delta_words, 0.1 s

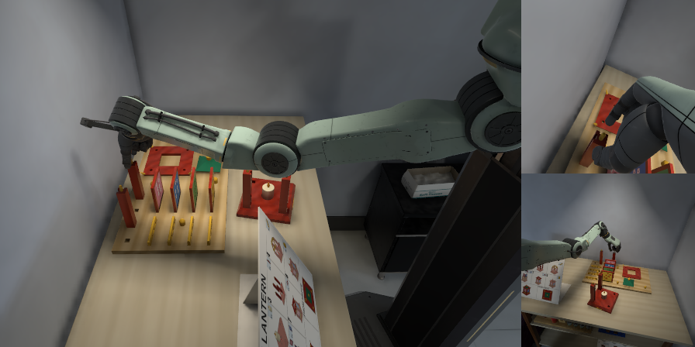R -350 663 818, -25 97 0, 3 0 100, 23, tips 20 27 149, 20 86 150, 8 52 89, -14 49 80. Base. Camera 846, 2 66 75, 100 -3 0

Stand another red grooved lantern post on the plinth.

R left 1 down 25 away 1 tipaway 0 close 5t500504500i501496500m500500500r500500500 B500500500
